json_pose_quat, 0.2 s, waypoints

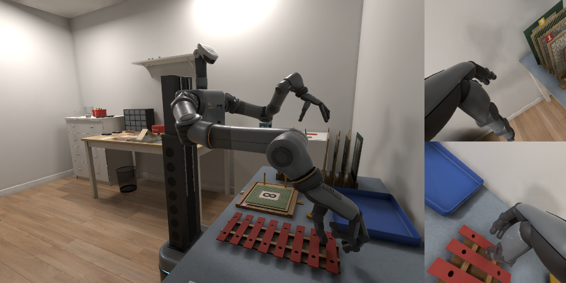R 688 -555 40, 0 1 -100, 100 2 0, 26, tips 16 26 123, 25 68 125, 6 69 124, -13 40 67. L 598 154 233, 0 0 -100, -100 0 0, 96, tips 17 13 122, 29 -106 123, 6 -107 125, -18 -107 121. Base. Camera 655 -1051 348, -46 87 -19, 89 46 -3
{"right": {"position": [0.688, -0.555, 0.040], "rotation": [0.003, -0.700, -0.714, -0.002], "gripper": 0.026, "thumb": [0.016, 0.026, 0.123], "index": [0.025, 0.068, 0.125], "middle": [0.006, 0.069, 0.124], "ring": [-0.013, 0.040, 0.067]}, "left": {"position": [0.598, 0.154, 0.233], "rotation": [0.000, 0.707, -0.707, 0.000], "gripper": 0.096, "thumb": [0.017, 0.013, 0.122], "index": [0.029, -0.106, 0.123], "middle": [0.006, -0.107, 0.125], "ring": [-0.018, -0.107, 0.121]}, "base": [0.000, 0.000, 0.000]}

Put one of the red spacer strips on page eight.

{"right": {"position": [0.689, -0.555, 0.029], "rotation": [0.002, -0.703, -0.711, -0.002], "gripper": 0.027, "thumb": [0.017, 0.026, 0.123], "index": [0.026, 0.068, 0.124], "middle": [0.006, 0.069, 0.125], "ring": [-0.013, 0.041, 0.066]}, "base": [0.000, 0.000, 0.001]}
